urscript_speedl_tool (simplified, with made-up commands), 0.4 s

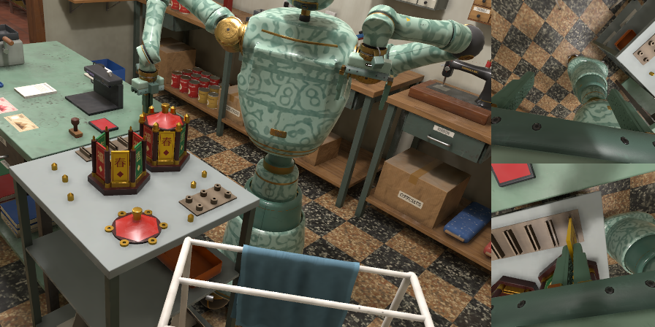R -270 728 1592, 0 100 1, 70 0 71, 4. L 377 444 1201, 0 100 -1, -95 0 30, 110. Base. Camera 852, 7 50 87, 99 -13 0

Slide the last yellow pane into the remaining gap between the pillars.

right: speedl(in_tool([0.007, -0.025, -0.071, -0.01, 0.00, -0.18]), a=5)
right: rq_move(255)
left: speedl(in_tool([0.000, 0.000, 0.000, 0.00, 0.00, 0.00]), a=5)
left: rq_move(0)
set_base([0.000, 0.000, 0.000])
